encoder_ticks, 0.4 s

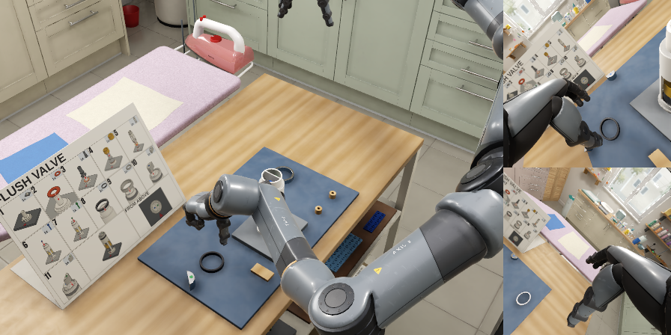R joints 61 72 -27 97 -109 89 -148, 586 -230 1302, 0 0 -100, 100 0 0, 96, tips 17 -13 122, 29 106 123, 6 107 125, -18 107 121. L joints 37 64 -56 107 43 -48 41, 609 215 984, 0 0 -100, -95 30 0, 71, tips 16 -3 124, 28 -90 125, 6 -90 125, -13 -40 66. Torso joints 785. Base. Camera 143 916 1940, 34 -65 -68, -89 -45 0
2739,2867,1746,3155,806,3063,365,96,17,-13,122,29,106,123,6,107,125,-18,107,121,2470,2774,1414,3261,2540,1501,2520,71,16,-3,124,28,-90,125,6,-90,125,-13,-40,66,785,0,0,2048

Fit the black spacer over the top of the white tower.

2739,2867,1746,3156,806,3063,365,96,17,-13,122,29,106,124,6,107,125,-18,107,121,2392,2647,1409,3155,2312,1457,2739,70,16,-3,124,27,-90,125,6,-90,125,-13,-40,66,785,0,0,2048
